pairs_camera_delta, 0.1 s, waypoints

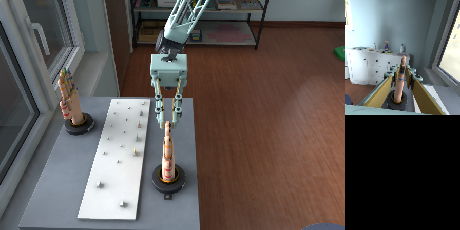R -12 12 795, 0 80 -60, -100 -1 0, 22. Base. Camera 1544, 1 -74 -67

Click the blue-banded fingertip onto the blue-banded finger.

position x=+0 y=+0 z=+0 rotation rx=+0.3 ry=+0.0 rz=+0.1 grip=+2 | base forward=+0 left=+0 turn_left=+0.0
